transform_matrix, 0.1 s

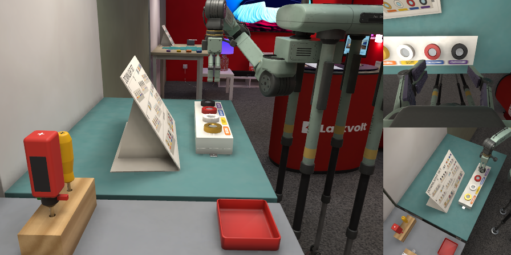R 490 36 189, 0 -1 -100, -1 -100 1, 90. Base. Camera 585 1253 413, -1 -94 -34, -100 1 3
matrix: 1.000 -0.013 -0.005 0.490 -0.013 -1.000 -0.006 0.036 -0.005 0.006 -1.000 0.189; gripper: 0.090
base: 0.000 0.000 0.000

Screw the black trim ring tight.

done
